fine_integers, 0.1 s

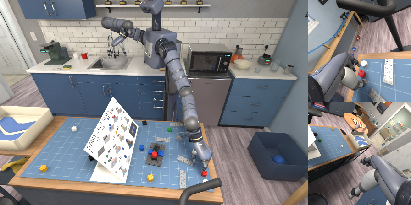R 373 11 447, 0 0 -100, 100 0 0, 96, tips 15 -12 123, 21 106 124, 4 106 125, -13 107 122, -28 104 102. L 203 838 100, 1 0 -100, 14 -99 0, 29, tips 15 -16 124, 15 -78 125, 6 -43 74, -10 -40 66, -21 -39 60. Base. Camera 600 1169 819, -33 -75 -57, -91 41 -1
37322,1059,44708,-22206,-22214,-17,9600,1494,-1204,12306,2111,10566,12424,395,10633,12532,-1255,10669,12162,-2816,10436,10223,20289,83777,9972,31320,2246,192,2924,1500,-1628,12421,1492,-7766,12550,634,-4339,7400,-986,-4014,6606,-2147,-3873,5971,0,0,0

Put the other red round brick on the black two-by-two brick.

37327,1066,44701,-22203,-22212,-15,9600,1492,-1200,12307,2112,10562,12425,393,10631,12533,-1256,10666,12164,-2816,10434,10224,17743,84961,8011,30574,7265,50,2901,1513,-1625,12421,1493,-7781,12551,634,-4340,7410,-992,-4057,6589,-2123,-3869,5978,-4,1,-5
